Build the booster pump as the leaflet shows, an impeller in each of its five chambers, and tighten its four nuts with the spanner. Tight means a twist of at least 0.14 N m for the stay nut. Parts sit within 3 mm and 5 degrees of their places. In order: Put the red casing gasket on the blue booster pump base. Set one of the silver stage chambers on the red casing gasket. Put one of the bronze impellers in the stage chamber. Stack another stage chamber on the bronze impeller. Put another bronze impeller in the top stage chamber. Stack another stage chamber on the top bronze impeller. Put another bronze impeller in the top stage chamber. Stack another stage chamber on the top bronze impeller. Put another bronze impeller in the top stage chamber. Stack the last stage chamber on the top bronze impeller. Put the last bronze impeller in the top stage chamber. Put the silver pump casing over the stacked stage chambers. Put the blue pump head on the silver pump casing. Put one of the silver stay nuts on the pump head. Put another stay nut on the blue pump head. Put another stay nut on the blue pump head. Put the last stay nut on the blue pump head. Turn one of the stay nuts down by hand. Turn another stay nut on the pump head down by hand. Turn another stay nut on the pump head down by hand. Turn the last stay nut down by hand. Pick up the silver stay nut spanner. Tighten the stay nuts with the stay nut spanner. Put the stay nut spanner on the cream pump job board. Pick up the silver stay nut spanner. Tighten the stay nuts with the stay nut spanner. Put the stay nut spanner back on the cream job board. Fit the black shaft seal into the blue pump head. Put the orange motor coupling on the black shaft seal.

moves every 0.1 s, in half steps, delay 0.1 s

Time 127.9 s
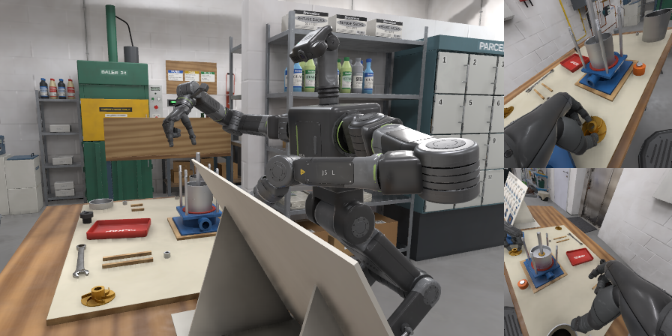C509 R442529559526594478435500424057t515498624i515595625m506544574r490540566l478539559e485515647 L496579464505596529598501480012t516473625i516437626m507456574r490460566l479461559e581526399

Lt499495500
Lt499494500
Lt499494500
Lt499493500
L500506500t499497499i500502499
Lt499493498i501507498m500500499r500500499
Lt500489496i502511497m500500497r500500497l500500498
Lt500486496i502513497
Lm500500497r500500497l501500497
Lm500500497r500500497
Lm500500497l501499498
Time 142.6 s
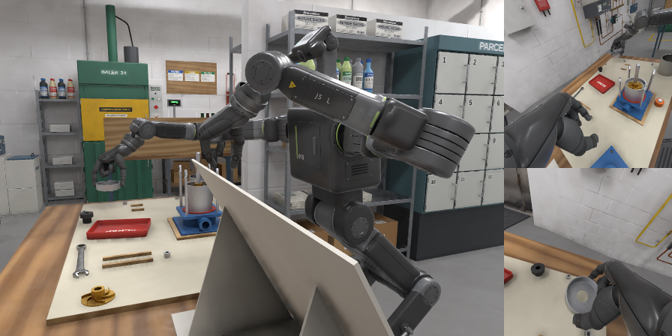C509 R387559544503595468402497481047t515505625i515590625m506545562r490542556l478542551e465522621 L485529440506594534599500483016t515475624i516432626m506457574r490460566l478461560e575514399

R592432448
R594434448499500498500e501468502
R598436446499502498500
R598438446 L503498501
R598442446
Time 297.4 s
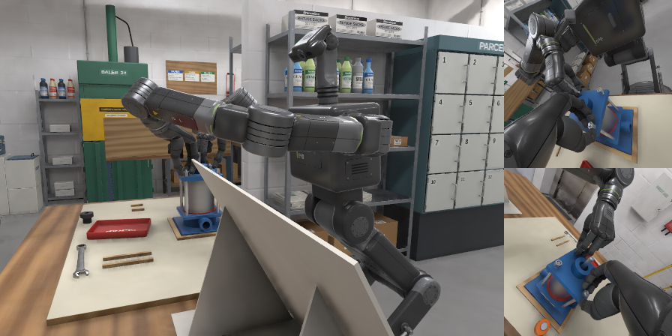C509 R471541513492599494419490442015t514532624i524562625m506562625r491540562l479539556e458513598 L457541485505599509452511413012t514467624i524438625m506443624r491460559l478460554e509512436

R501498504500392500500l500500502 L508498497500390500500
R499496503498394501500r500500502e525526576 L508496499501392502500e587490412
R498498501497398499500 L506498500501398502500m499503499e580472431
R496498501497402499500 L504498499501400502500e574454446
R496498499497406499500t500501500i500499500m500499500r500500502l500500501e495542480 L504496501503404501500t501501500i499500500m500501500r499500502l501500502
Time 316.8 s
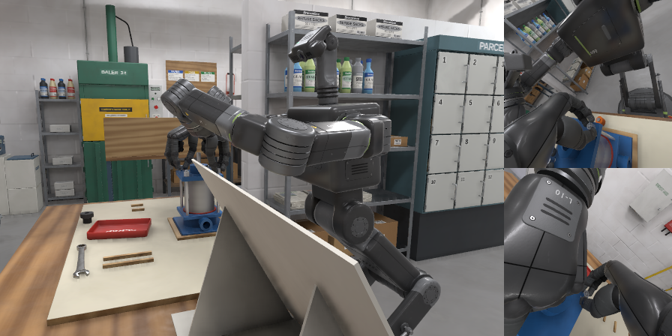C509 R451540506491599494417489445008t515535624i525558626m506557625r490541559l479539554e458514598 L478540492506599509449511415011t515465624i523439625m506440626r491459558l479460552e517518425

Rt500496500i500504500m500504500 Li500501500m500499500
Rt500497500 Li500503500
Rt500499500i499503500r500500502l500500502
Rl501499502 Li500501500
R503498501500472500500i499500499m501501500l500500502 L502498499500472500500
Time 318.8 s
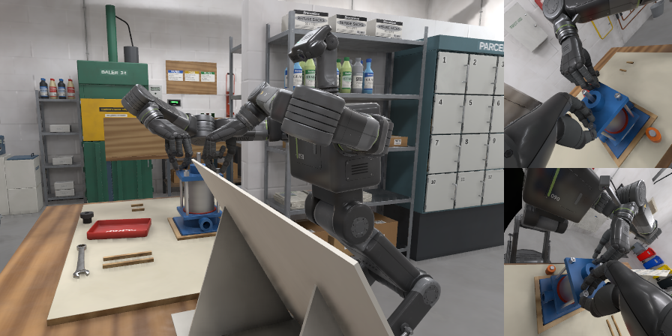C509 R450541505510599496592489462008t515535625i524560625m507557625r490540566l479539559e458519576 L478540492489599500599511505010t514466625i523440625m506443625r490460566l479461559e528503417

R504498505503580501500t501509497i499497499m500498498r500501498l500501498 L503498501497580499500t501491497i500504499m500504498
R504498505500602500500t502512496i499496499r500500497l501500497 L501498497500602500500t501493498r500500497
R506498504500604500500i499496499m499496498l501500497 L501498497503602501500i499503499r500500497l501500497
R506498504498600501500r500500497l501500497 L502496499503598501500t501492497m500504498
R507498502498598501500r500500497 L500496500500598500500t500491497i499505498m499505498r500500497
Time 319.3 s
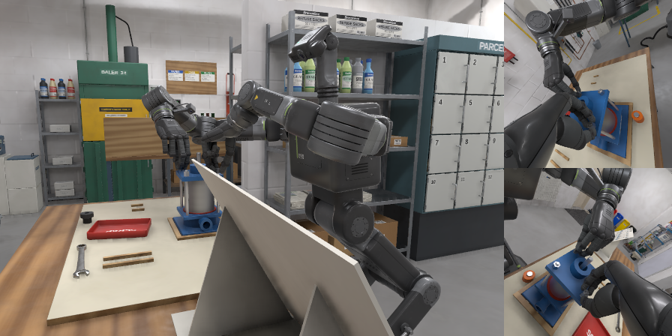C509 R450541506505600492548491413006t514537624i523559625m506557624r490540563l479539556e458521595 L478541492492600506581510443007t515464624i524441625m506443625r490460562l479461555e539511409

R507496502498598501500l500500498 L500498500500596500500r500499497l500500498e482524509
R506496500498598501500m500497499r500500497l500500498 L500498500500598500500t500491497
R508498499498600501500i499496499l500500498e505482521 L500496500501600502500r500499498l500499498
R508498497498600501500e497512484 L500498500503602501500r500499498
R508498497498606501500r500501498l500501498e488518455 L500498500500606500500
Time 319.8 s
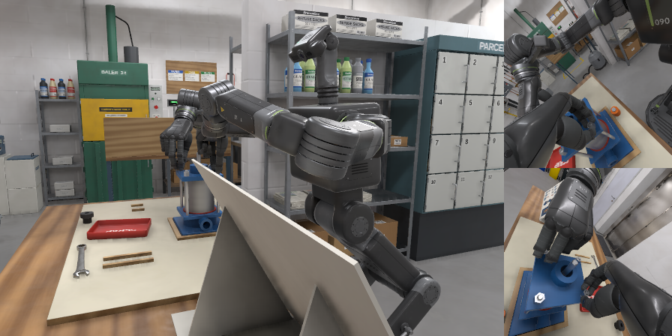C509 R450541506497600491469491405006t514537623i523560625m506557624r490540559l479539553e461517609 L478541492499600510513510401006t515464624i524442625m505443625r490459558l479460552e533518412

R507498495498614501500 L500496500500612500500
R505496496499596503500t501505499i500497499m500499499r500500499l500501500 L503496501500594500500t500495499i499502499m500502499
R502496495499552503500t500499500i500499500m500500501r500499501l500499501 L504496501500550500500t501500500i500501500m500501500r500500501
R503496497i500501500m500501500l500499501 Lt500501500i500499500m500499500
R504496499501500502500t500499499i500503500m500502500 L504498499498498501500t500501500i500498500m500498500
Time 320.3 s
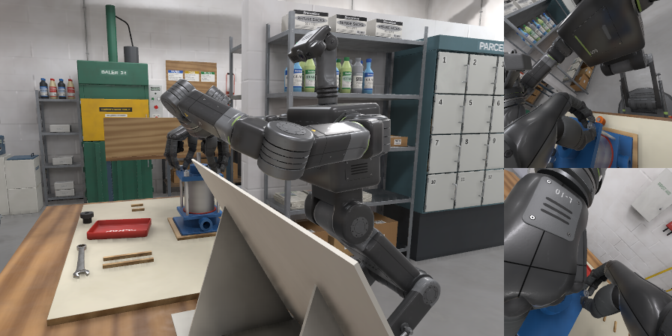C509 R450541506492600494416490446008t513535624i523559625m506557625r490540558l478540552e458517597 L478540492506599510448511415008t515465624i524442625m505443625r490459558l479460552e517520426

R504498499501474502500t501499500i500503500m500503500 L504498499498472501500t500501499i500497500m500498499e522494477
R502498499500432500500m500502500 L504500499498432501500i500499500
R499498503500400500500i500499500e515520571 L506498498500400500500m500499500
R499496504498392501500 L506498500501390502500
R499496503497394499500 L504498501501392502500e586472438
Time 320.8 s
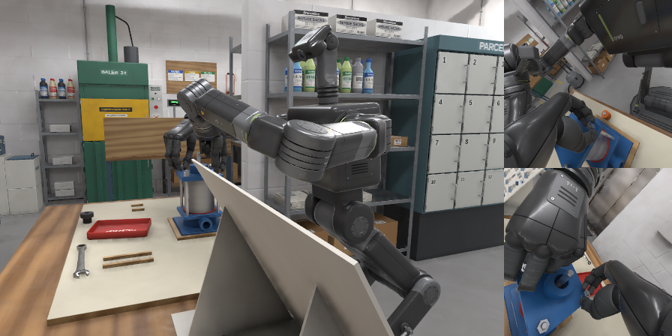C509 R451541506495600493450491414012t514534624i523561625m506560625r490540558l478539553e460519604 L478541492501600510492510401012t515467623i524440625m505440625r490459558l479460552e525519418

R498496501497398499500 L504498501501396502500
R496496501497402499500 L504498501503402501500e559452468
R496496501498404501500 L503496503503404501500
R498498501498406501500 L503496503501406502500
R500498500498406501500m500501500r500500501l501500501 L504498505501408502500e490474508
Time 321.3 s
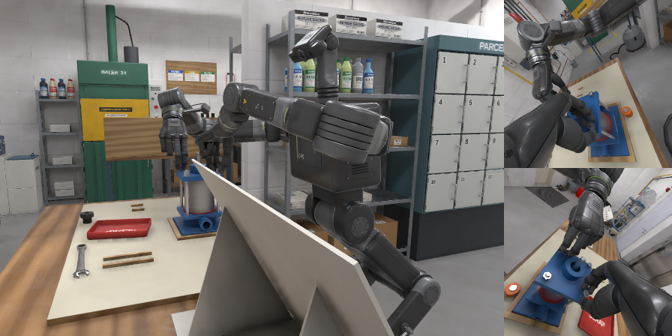C509 R450541506503600491530490405011t514534624i523561625m506560625r490540558l478539553e459524602 L478541492494600507569509428012t515467623i524440625m505440625r490459558l479460552e541510408

R500500500500404500500t501504500i501497500m500497500r500501508l501500507 L504498505501404502500t500499501i500498501m501504500r500501508l500501508e454506525
R497498499500394500500 L502498506501394502500t500498501e419510548
R499498496500396500500t500502500i500496500m500496500l500500505 L499496504501396502500t500497501m501504500
R501496497500430500500t500498500i500496500m500501500e506468421 L501496504501430502500t500496500m500499500
R503498501501482502500t500504499i499498500m501500500 L503496503500480500500t501498499i500502499m500501499
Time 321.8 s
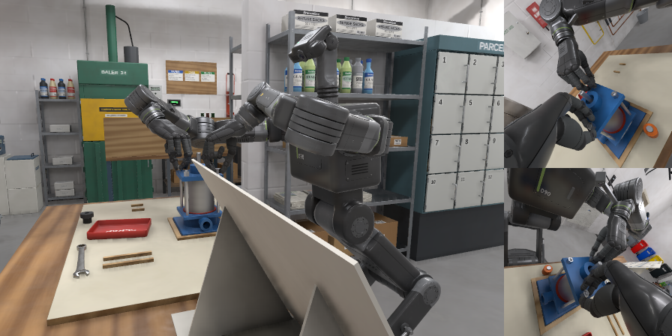C509 R450541506510599495590488458008t515535625i524559626m506557625r490541566l479539559e458522579 L478541493489599500599511501011t514466625i524438626m507443626r490460566l479461560e529508415

R502498506501544504500t501510497i499497499m500498499r500500497l500501498e495500559 L503498501499542498500t502493498i499504499m500503499r500500499l500500499
R502500506501588502500l501500497 L503500501499586498500t502489496i499506498m500506497r500500497l501500497
R504498505500606500500t501508498l501500497 L501498497500606500500
R506498504500606500500t502507498r500500497l501500498 L501498497501604502500t500490497i499504499m499506498r500500497
R507498502500602500500t503509498i499495498m500497499l500500498 L500496500501602502500i499506498r500500497l501500497
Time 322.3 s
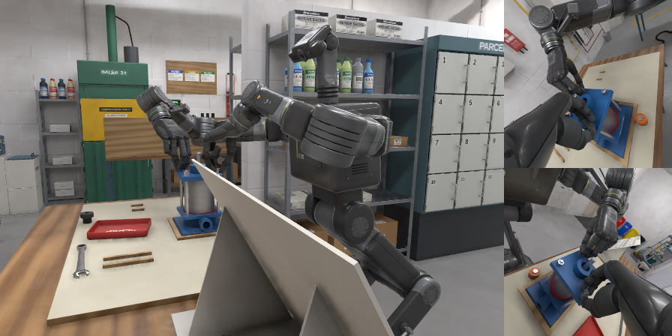C509 R450541506506600492559490420007t514536624i524558626m506557625r490541563l479539557e458522590 L478541492492600504588509454006t516463624i524440625m507444624r490460563l479461557e536512410

R507498502498602501500t503510497r500500497l500500498 L500496500501602502500e500526500
R507498502498602501500t503511497i499495498r500500497l500500498 L500498500501602502500m500504498r500500497
R507498502498602501500l500501498 L499498498500602500500t499492497r500500497l500500498
R508498499498600501500m500497498r500500497l500501498e501494508 L500498500500602500500e438522541
R508498497498602501500t503510497i499494498l500501498e494500477 L500498500500604500500
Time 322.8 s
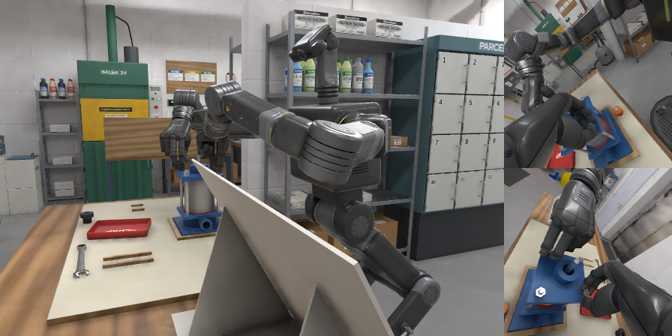C509 R450541506498600491478491403006t514537624i524559625m506557625r491540559l479540553e461519608 L478541492498600509524510403005t516462624i524441625m506445625r491460559l479461554e535519411

R507498495498608501500 L500498500500608500500t498492498r499499498l500499498
R504496494501610502500t503507497i499495498m500497499r500501499 L500496500500610500500t498494498i499504499m500502499r500499499l500499499
R504496494501578502500t501503499i499498499m500499500 L502496499500576500500t499498500i500502500m500501500
Rt500499500i500501500m500501500r500500501l500500501 L504498499500534500500t501500500i500499500m500499500r500501501l500501501
R504496499501506502500i500502500m500502500 L504498499t501501500i500499500r500501501
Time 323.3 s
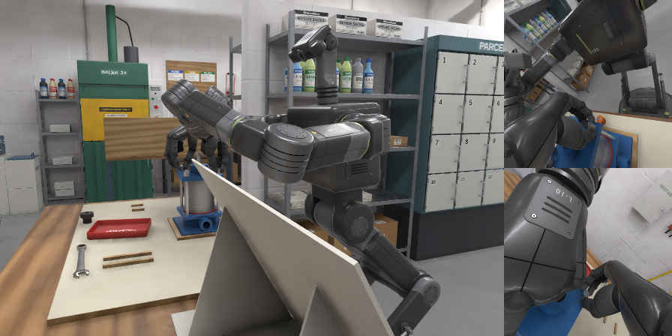C509 R450541506492600494417490445007t514535624i524558625m506557624r491541557l479540552e458516598 L477541492506599509449511414006t515463624i524441625m506444625r491460557l479460552e517522426

R504498499501492502500t501499500i500503500m500503500 L504498499498492501500t500502500i500498500m500498500
R502498499501458502500t501499500i500503500m500503500 L504498499498456501500i500498500e534496465
R501498502500418500500t501498500 L506498498498416501500m500498500
R499498504500394500500e515518567 L508498497501394502500t500500499i500500499
R498498505498390501500 L506500500501390502500i500502500m500500499
